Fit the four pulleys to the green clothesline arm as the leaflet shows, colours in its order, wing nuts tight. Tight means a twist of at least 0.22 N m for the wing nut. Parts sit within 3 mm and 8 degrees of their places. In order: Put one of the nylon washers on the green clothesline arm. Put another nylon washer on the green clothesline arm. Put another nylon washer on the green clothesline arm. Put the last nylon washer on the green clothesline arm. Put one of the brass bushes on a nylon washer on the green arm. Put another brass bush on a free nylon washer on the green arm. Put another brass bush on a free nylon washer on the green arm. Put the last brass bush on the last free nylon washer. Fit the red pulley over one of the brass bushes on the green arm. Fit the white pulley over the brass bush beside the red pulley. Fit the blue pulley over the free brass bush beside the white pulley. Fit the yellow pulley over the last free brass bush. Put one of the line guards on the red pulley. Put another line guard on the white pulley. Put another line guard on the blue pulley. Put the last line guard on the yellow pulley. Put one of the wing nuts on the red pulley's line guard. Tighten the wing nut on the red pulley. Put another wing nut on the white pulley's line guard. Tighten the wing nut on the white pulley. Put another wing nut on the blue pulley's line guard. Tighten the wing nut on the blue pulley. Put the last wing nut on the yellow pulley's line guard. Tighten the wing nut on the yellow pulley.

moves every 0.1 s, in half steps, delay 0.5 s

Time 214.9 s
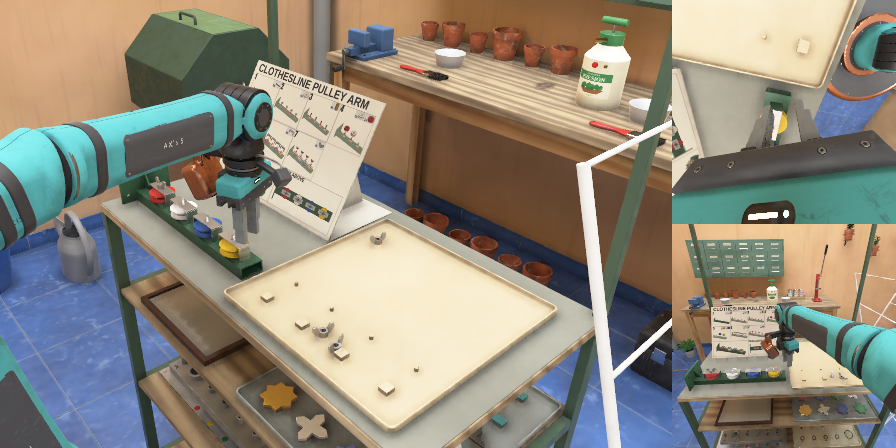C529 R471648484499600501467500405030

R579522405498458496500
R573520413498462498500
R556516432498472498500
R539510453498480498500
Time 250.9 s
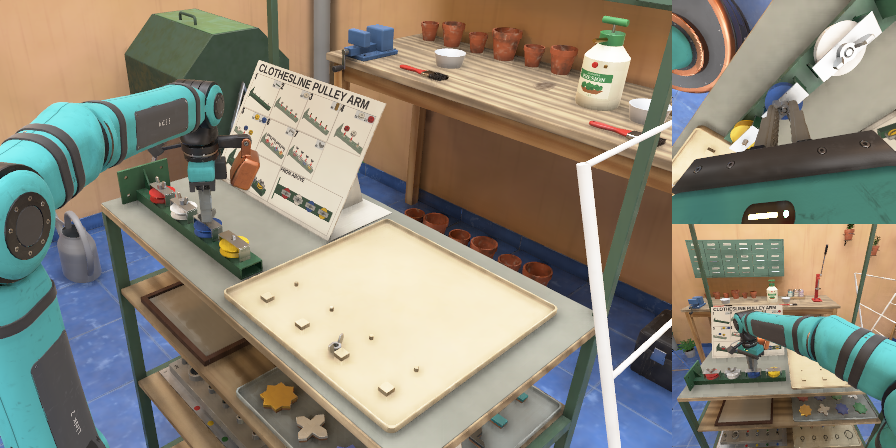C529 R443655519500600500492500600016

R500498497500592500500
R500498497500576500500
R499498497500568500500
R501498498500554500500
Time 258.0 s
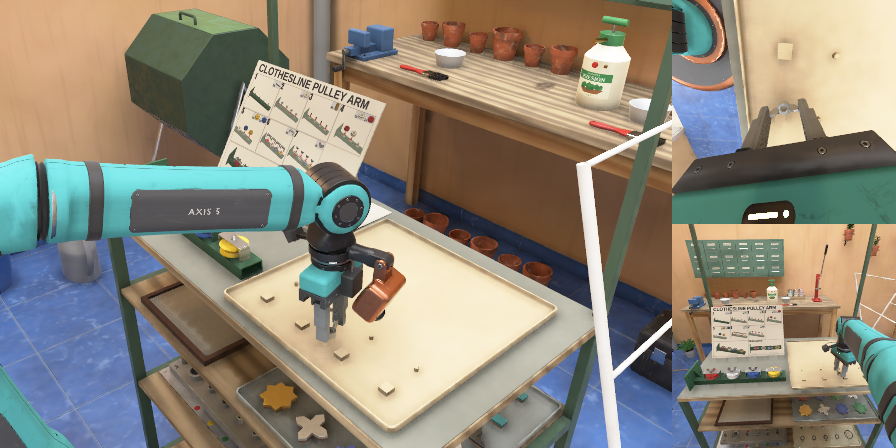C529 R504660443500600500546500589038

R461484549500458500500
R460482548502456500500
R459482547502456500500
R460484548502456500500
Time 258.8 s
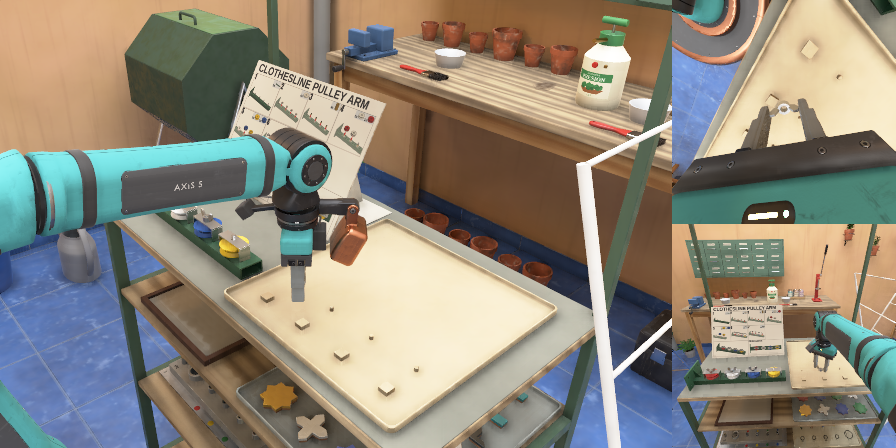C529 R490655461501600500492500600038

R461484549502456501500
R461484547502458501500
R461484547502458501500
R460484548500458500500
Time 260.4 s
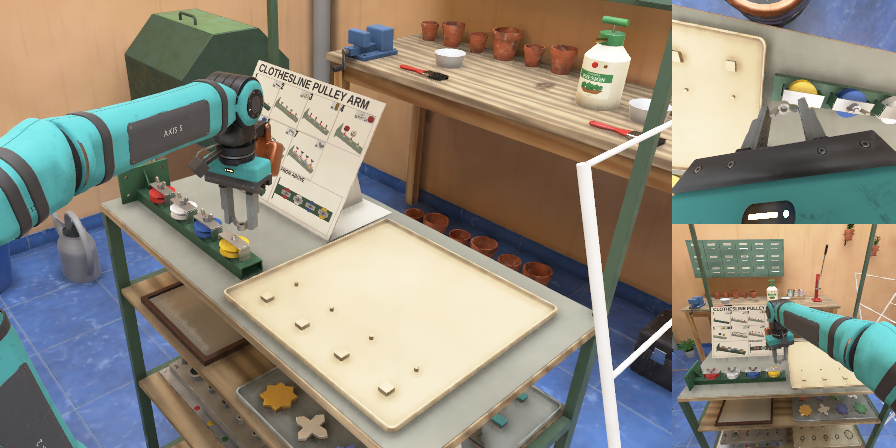C529 R463644496501600500409500540038

hold
hold
hold
hold
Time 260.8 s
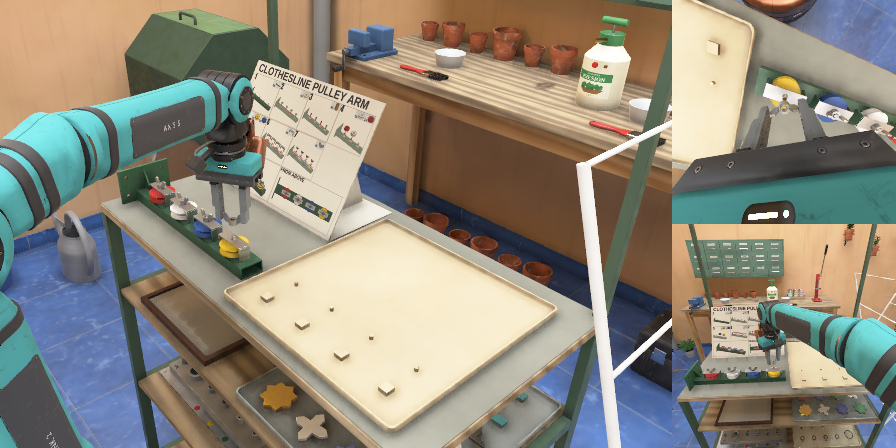C529 R459646501500600500404500527038

hold
R501496496
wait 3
R498500499
R498502499
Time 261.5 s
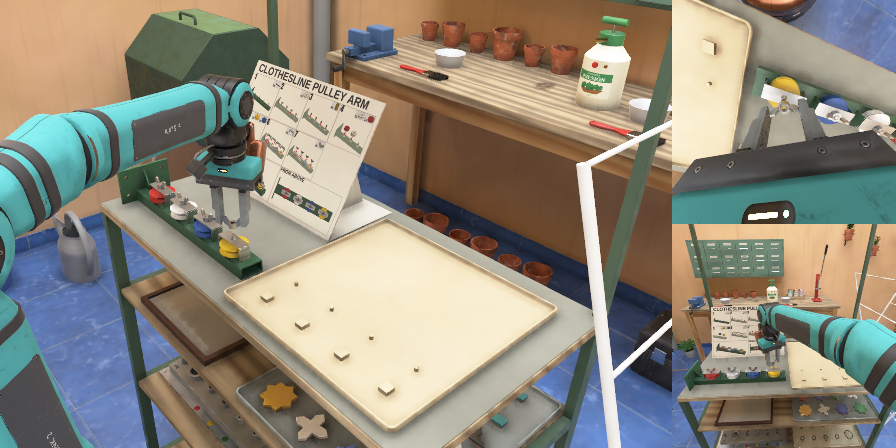C529 R458647502500600500404500527038

R498506499
R499506498
R499508498
R499508498
R498510499
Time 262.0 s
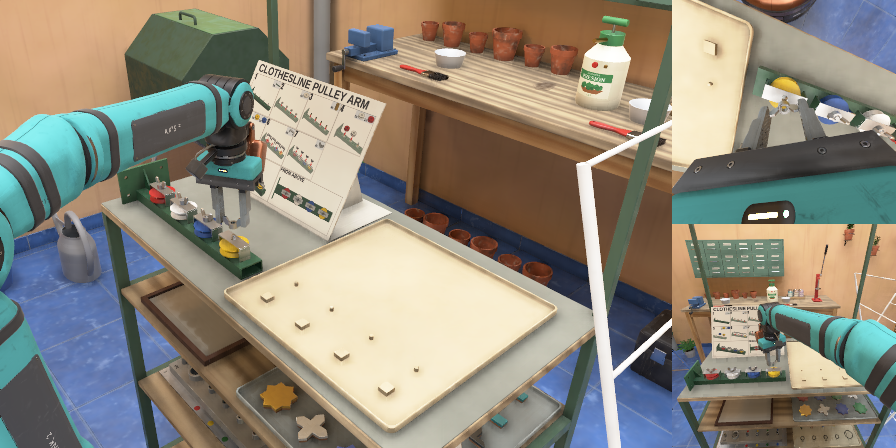C529 R459647501500600500404500527038

R498512499
R499512498
R499512498
R499510498
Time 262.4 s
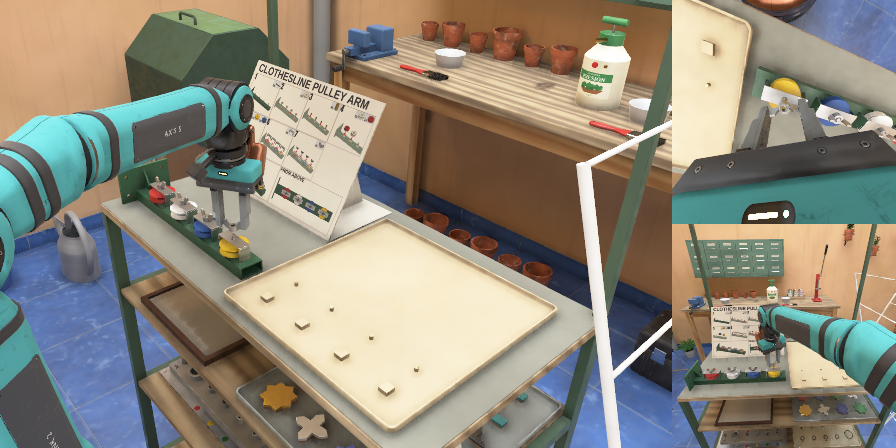C529 R459649501500600500404500527038

R499506496
R499502496
hold
hold
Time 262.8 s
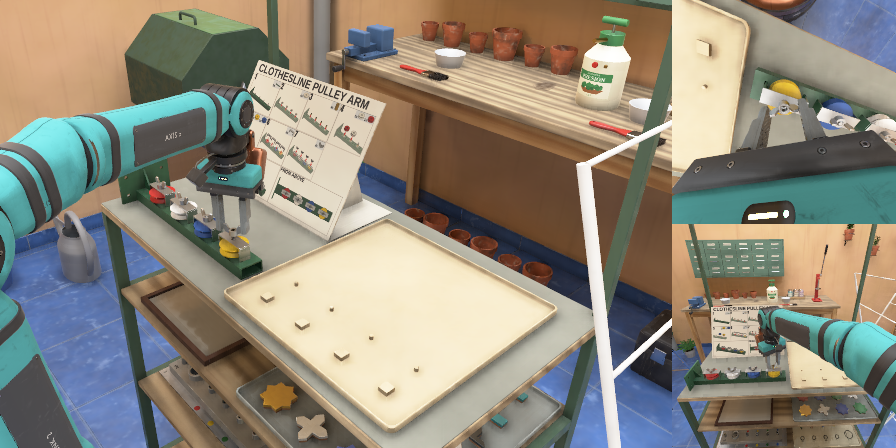C529 R459652502500600500404500527038

R499500498500544500500
R499500498500588500500
R499500498500618500500
R499500498500618500500
R499500498500582500500
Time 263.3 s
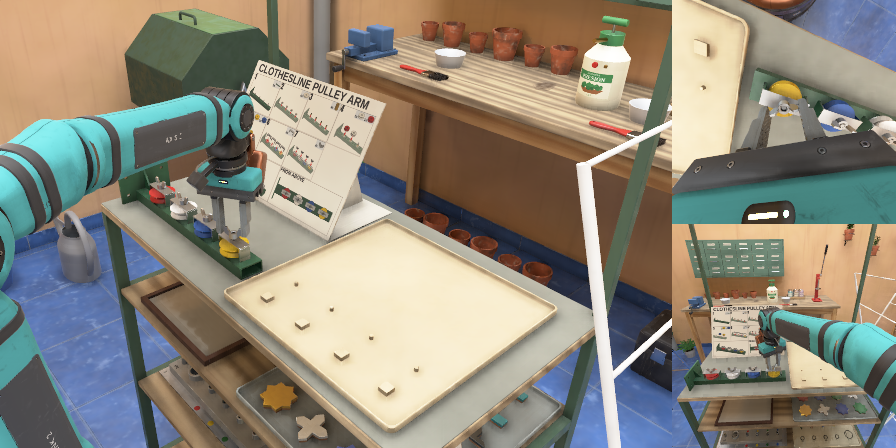C529 R459653501500600500404500527038

R498500499500540500514
R498500499500512500511
hold
R499498497
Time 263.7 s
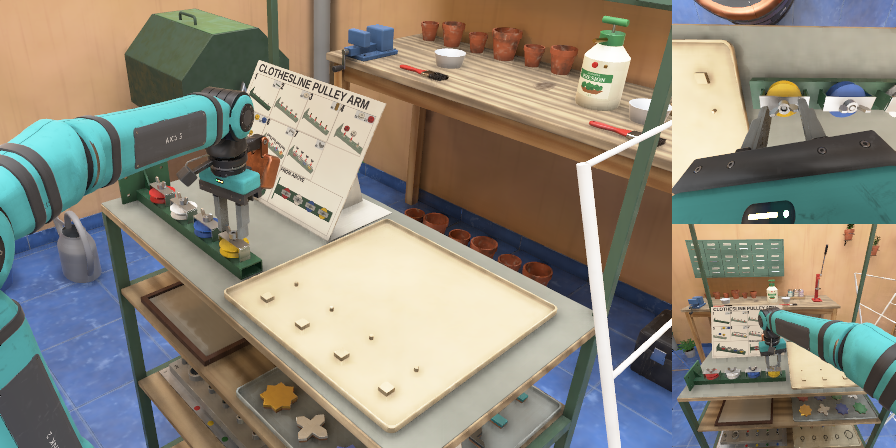C529 R459653501500600500431500572038

R503498499
R519500508
R538500514
R546500491
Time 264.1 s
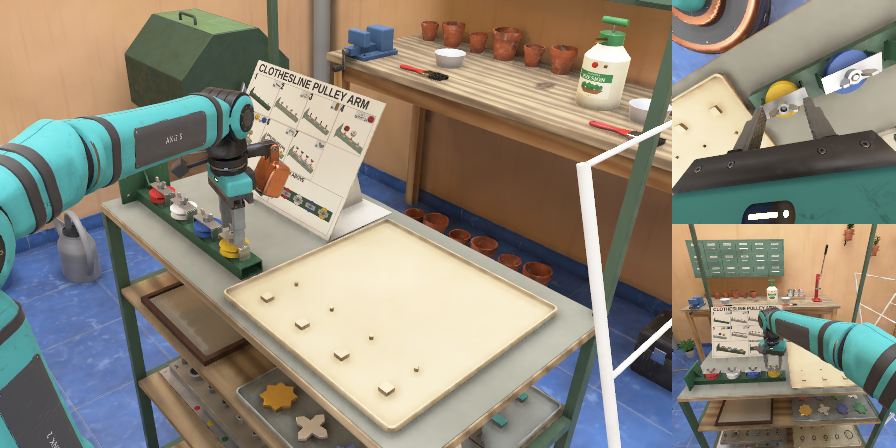C529 R458653502500600500452500588049

R542498461500500500489
R524498443
R506498447500502500500
R482498458500504500500
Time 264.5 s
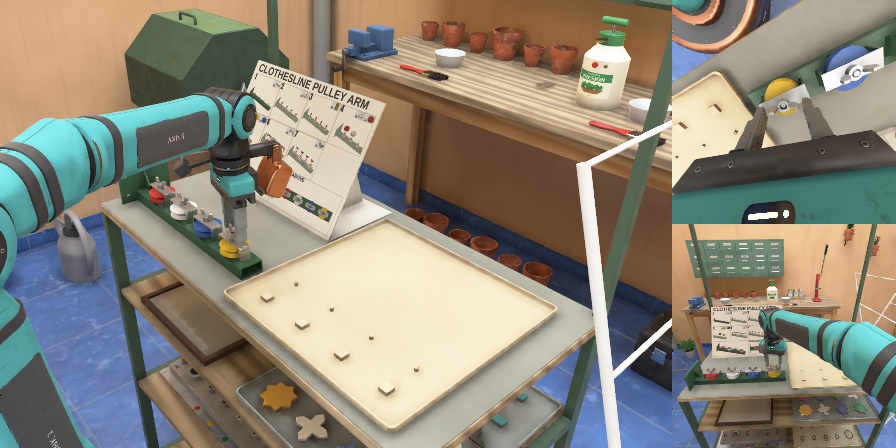C529 R460653502500600500452500588049

R463498467
R450498476501504498500
R446498487
R452498511500504500500
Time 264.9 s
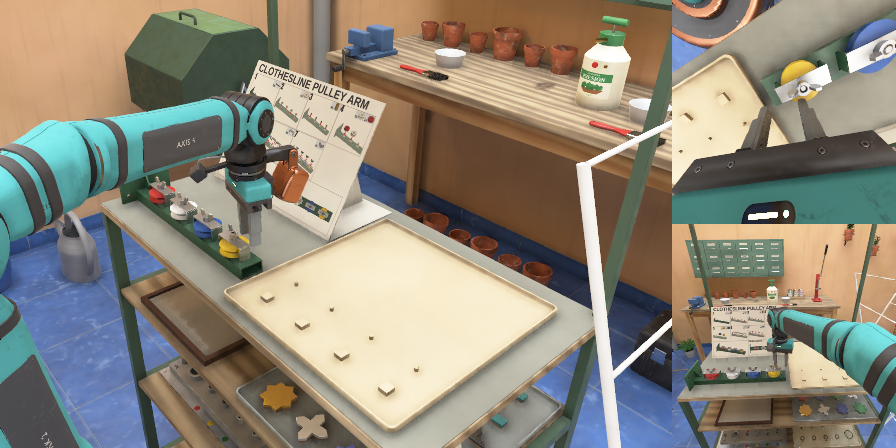C529 R467653495500600500453500588038

R465498534
R488500546499504502500
R508500546
R528500538500504500500
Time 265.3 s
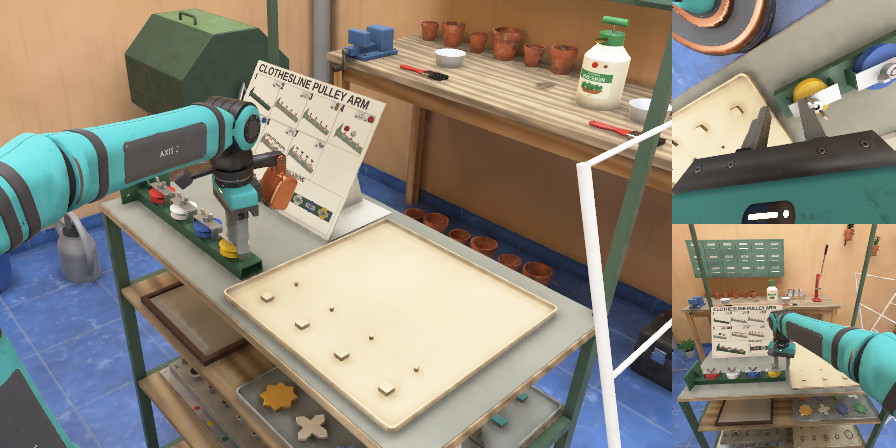C529 R460654491501600501455500589038

R543498527500504500500
R548498505500504500500
R547498484500504500500
R532498464503504499500
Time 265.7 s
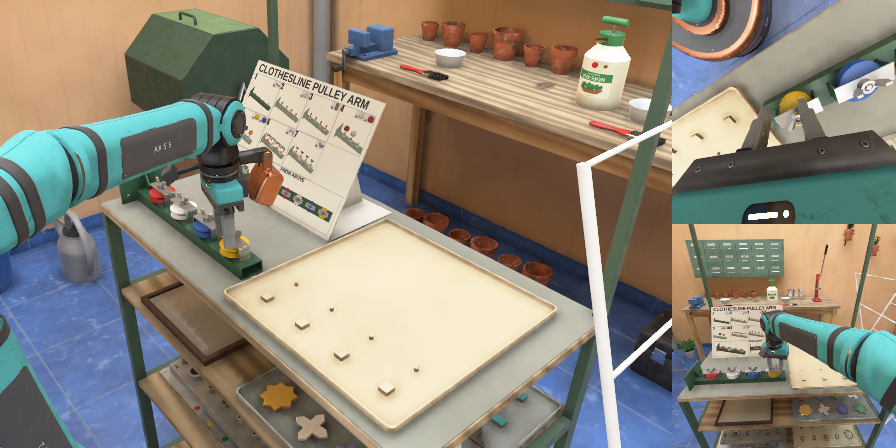C529 R456654498500600500457500590038

R515498452501504498500
R491498450501504498500
R468498458500504500500
R452498471500504500500
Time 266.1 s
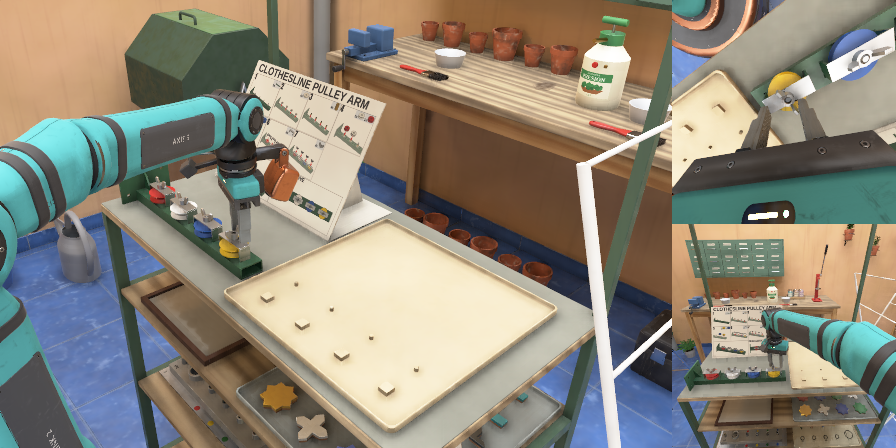C529 R463654501500600499459500591039

R445498486
R449498507500502500500
R461498532500504500500
R484498545
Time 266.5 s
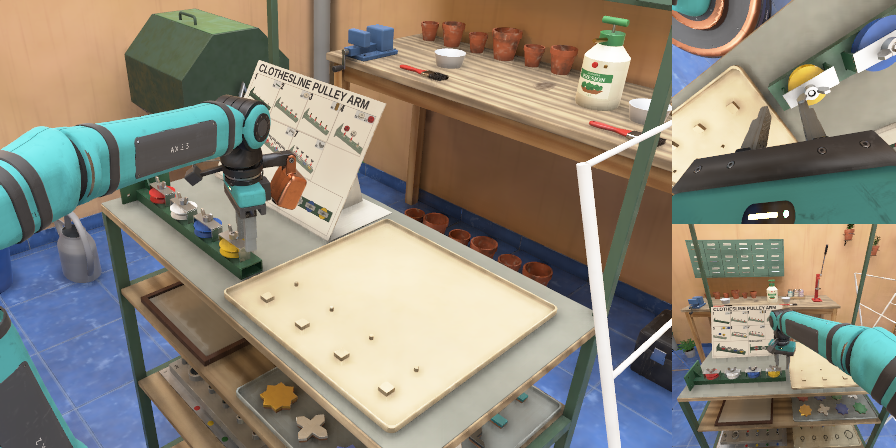C529 R464654492500600500462500592039

R505498547499504502500
R526500538
R541500526500504500500
R550498508
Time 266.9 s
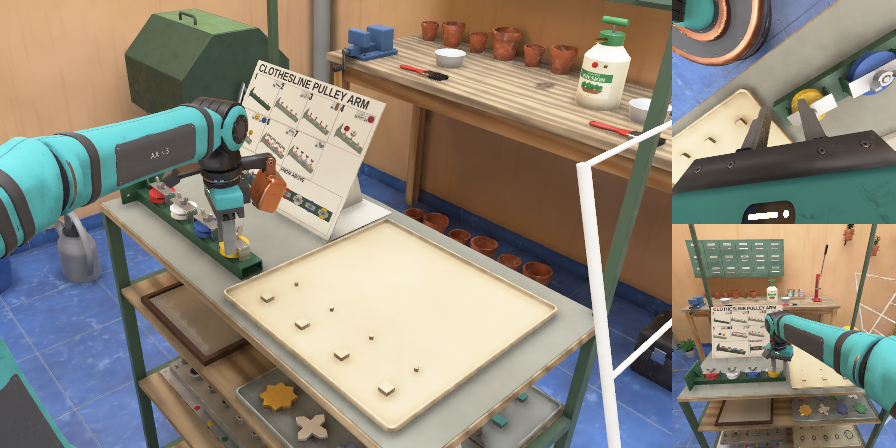C529 R456654493501600500464500593038

R549498488500504500500
R536498466502504501500
R517498453
R492498451501504498500
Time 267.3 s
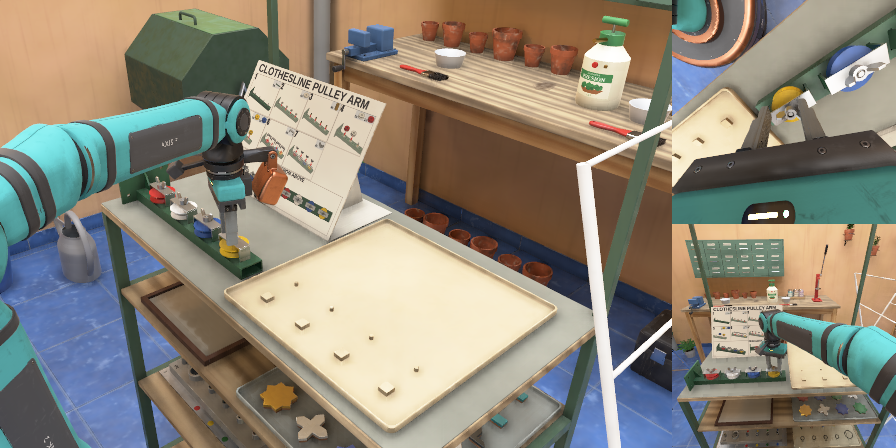C529 R459654500500600500466500594038

R470498458499504497500
R453498470
R446498485500504500500
R450498505
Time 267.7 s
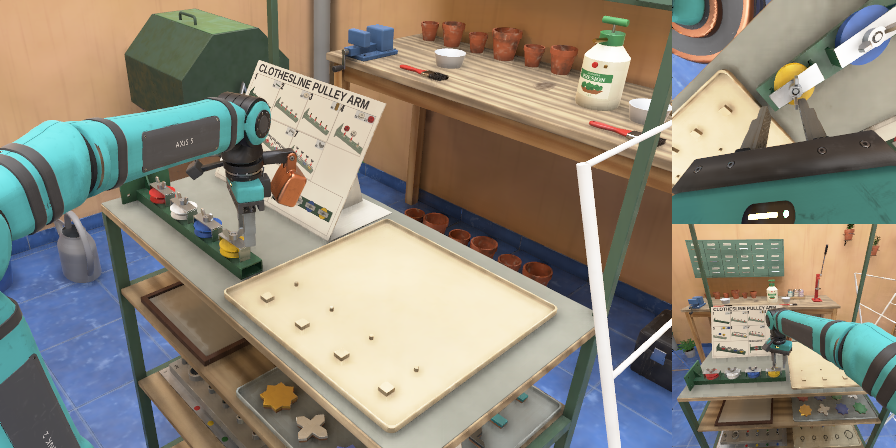C529 R466654496499600500468499595039

R460498527500504500500
R480500544
R500500548499504502500
R524500540
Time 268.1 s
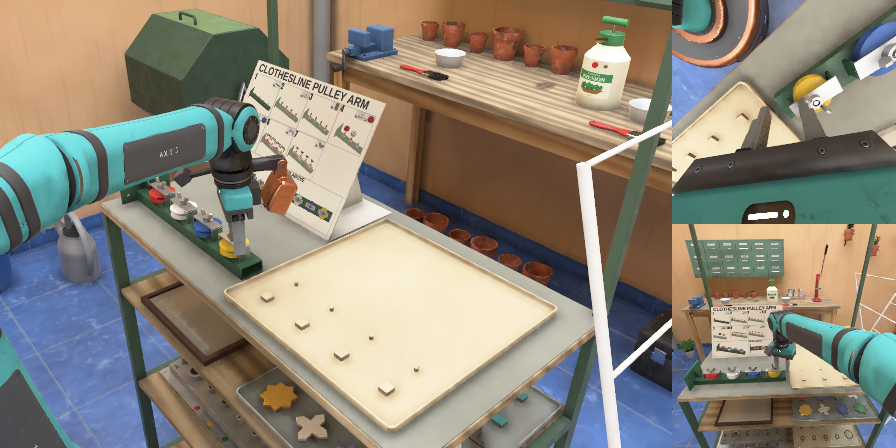C529 R461654491501600500470500595038

R540498526500504500500
R550498508
R550498491500504500500
R537498471502504501500
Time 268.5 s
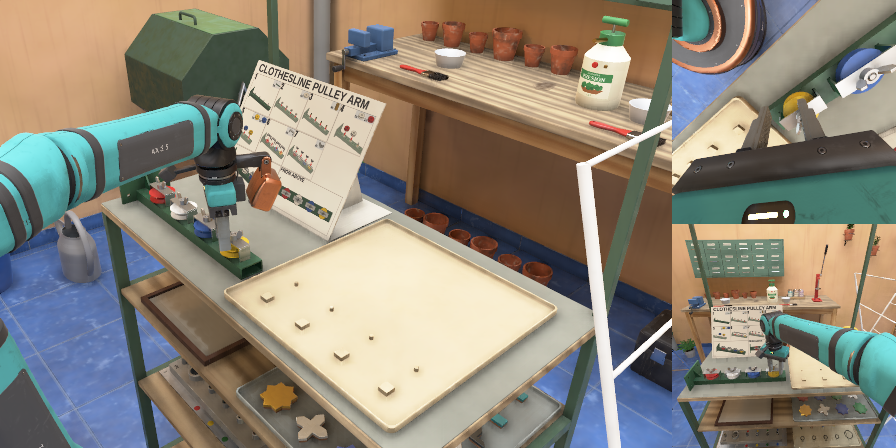C529 R455654496501600500472500596038

R521498454
R494498449500504498500
R472498456
R454498470500504500500
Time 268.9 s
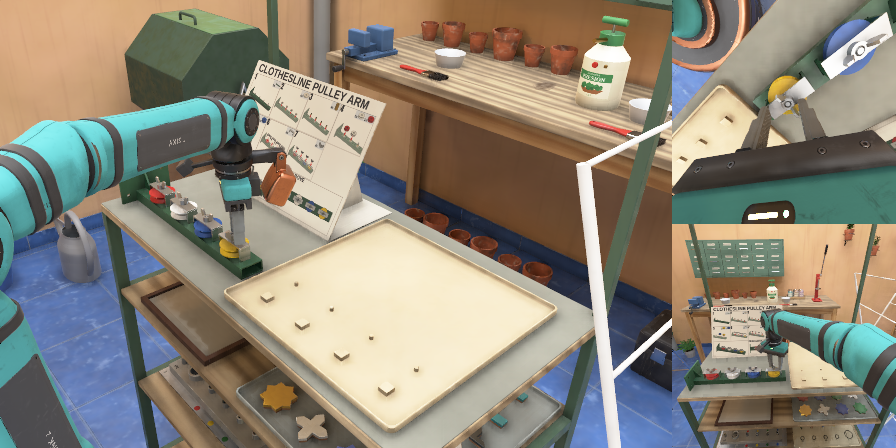C529 R463654500500600500475500597039

R446498483500504500500
R450498505500504500500
R458498525500504500500
R476500544
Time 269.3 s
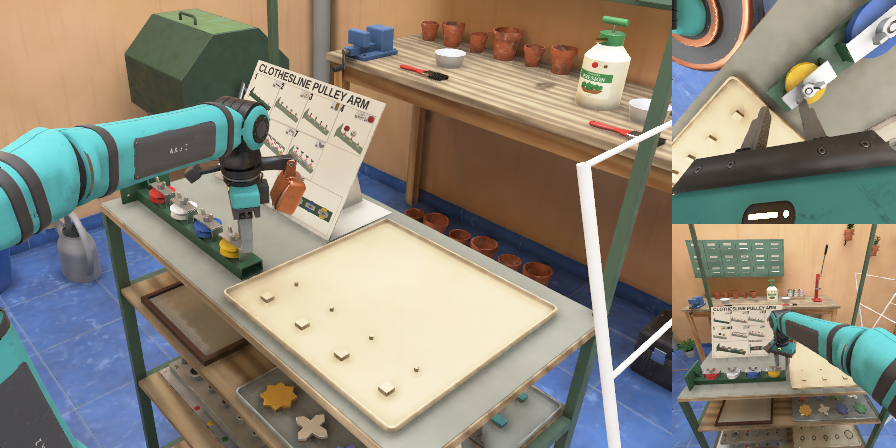C529 R465654493500600500477500597039

R496500548500504502500
R520500541
R540498526500504500500
R551498510
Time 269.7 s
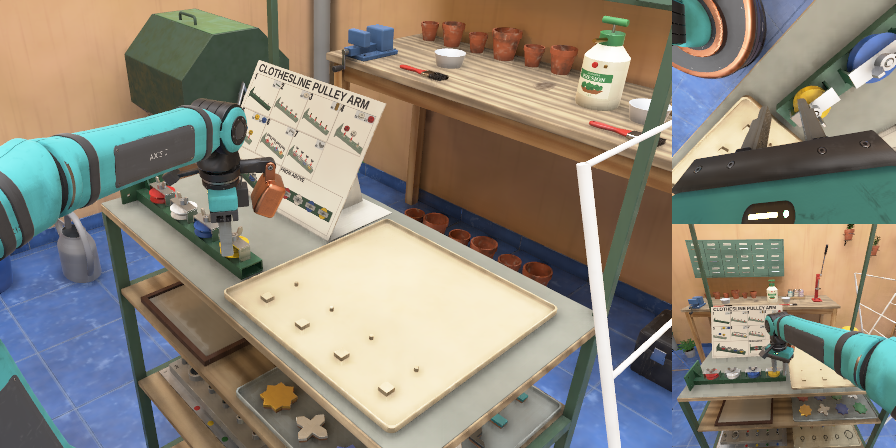C529 R455654492501600500480500598038

R547498499502504500509
R512498500
R474498508
R464498510
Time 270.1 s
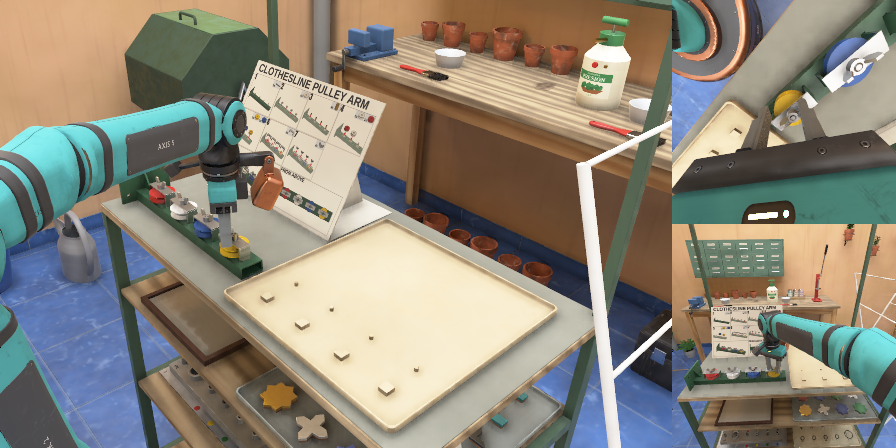C529 R456655499500600500482500598038

hold
hold
hold
R500498498500500500460
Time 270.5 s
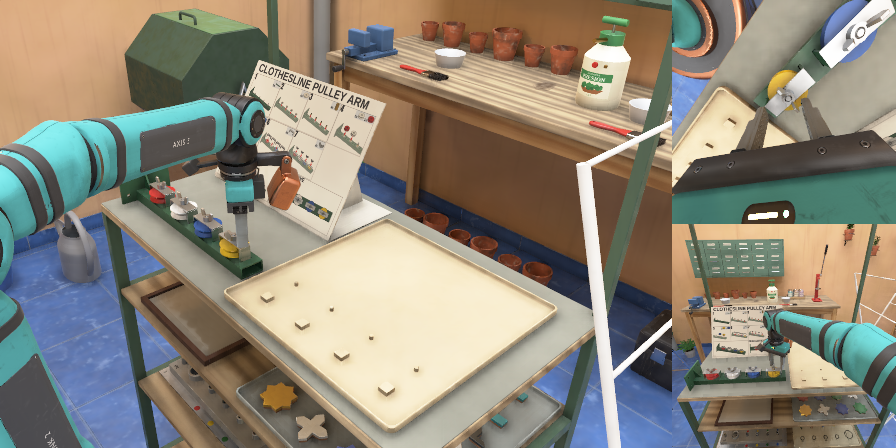C529 R461655501500600500484500599047

R500498498500500500460
R498498498500500500467
R498498498
R498498498500508500500
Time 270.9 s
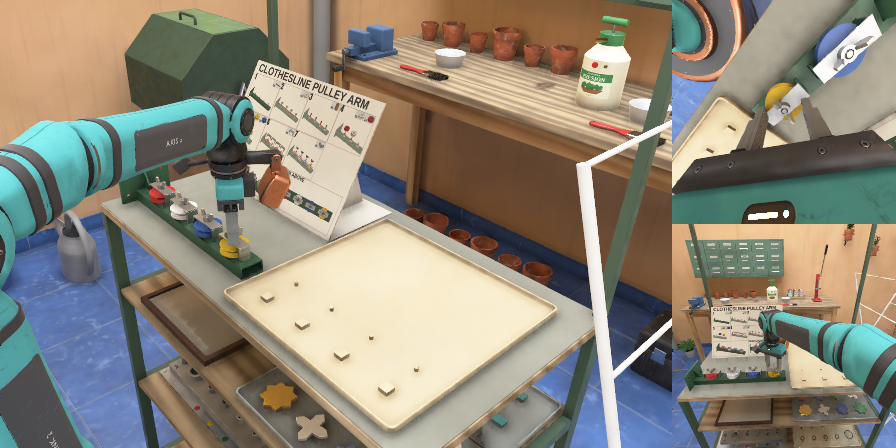C529 R458655501500600500484500599047

R498498498500542500500
R498498498500582500500
R498498498500610500500
R500498498500618500500
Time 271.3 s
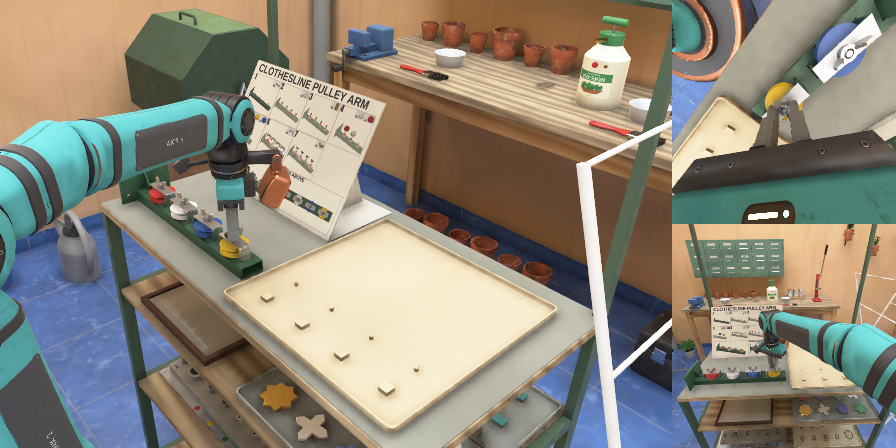C529 R458655501500600500483500599016

R499498496500620500500
R498498496500618500500
R498498497500602500500
R498498496499582501500
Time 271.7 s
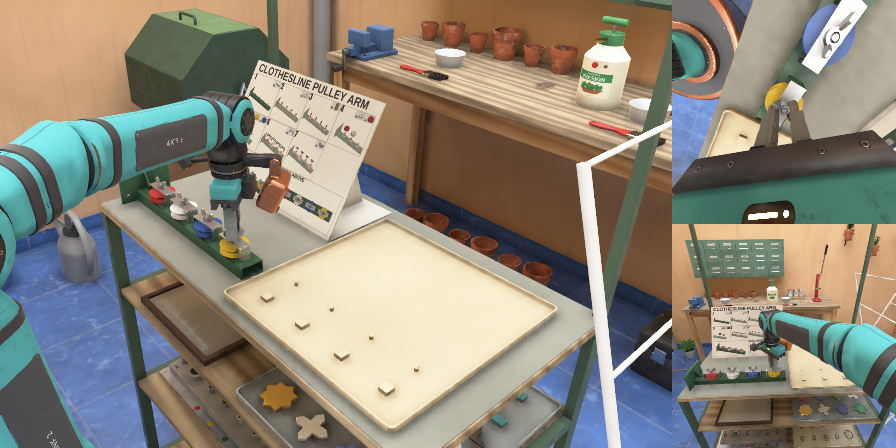C529 R458655502500600500525500597016

R498498496499570502500
R497498496499564502500
R497498497499544502500
hold
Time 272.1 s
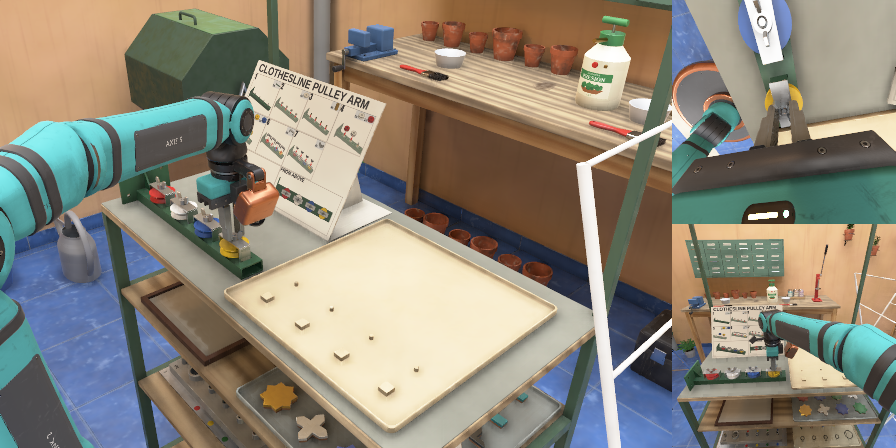C529 R459655502500600501579499561016

hold
R498498498500504500500
hold
hold
